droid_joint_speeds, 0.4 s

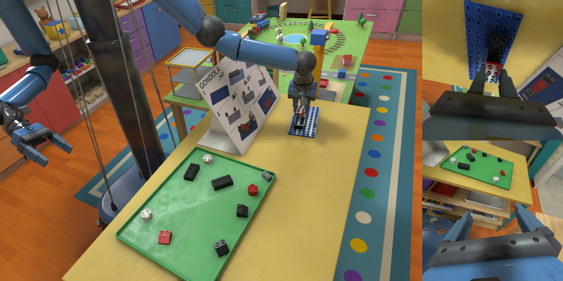R joints -1 -15 108 55 -72 81, 417 -38 159, 33 78 -53, 92 -15 35, 94. L joints 82 36 40 -15 -74 84, 102 768 57, -25 8 -97, -31 -95 0, 31. Torso joints 754. Base. Camera 1035 551 709, -76 -12 -64, -6 99 -12

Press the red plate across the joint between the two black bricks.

[0.00, 0.00, 0.00, 0.00, 0.00, 0.00, 0.00, 0.00, 0.07, -0.22, -0.01, 0.15, 0.04, 1.00, 0.000, 0.000, 0.000, 0.000]
